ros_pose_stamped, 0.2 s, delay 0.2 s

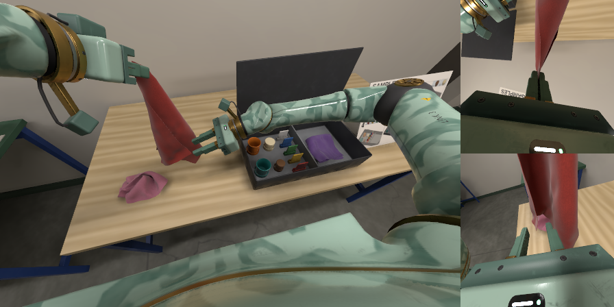R 424 12 232, 2 93 -37, 100 -3 0, 35. L 459 81 451, 72 -40 -57, 49 87 0, 2. Base. Head -14 55. Camera 122 -17 605, 56 -14 -82, -24 -97 0
right_pose: {position: {x: 0.4245, y: 0.0125, z: 0.2318}, orientation: {x: -0.593, y: -0.577, z: -0.401, w: 0.392}}
right_gripper: {position: 0.0348}
left_pose: {position: {x: 0.4594, y: 0.0810, z: 0.4505}, orientation: {x: 0.222, y: 0.859, z: -0.116, w: 0.447}}
left_gripper: {position: 0.0018}
base: {forward: 0.0000, left: 0.0000, turn_left: 0.000}
head: {pan: -0.242, tilt: 0.961}

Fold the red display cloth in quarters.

right_pose: {position: {x: 0.4246, y: 0.0395, z: 0.2225}, orientation: {x: -0.594, y: -0.577, z: -0.402, w: 0.391}}
left_pose: {position: {x: 0.4593, y: 0.0810, z: 0.4508}, orientation: {x: 0.222, y: 0.858, z: -0.117, w: 0.447}}
left_gripper: {position: 0.0000}
base: {forward: 0.0002, left: 0.0000, turn_left: 0.000}
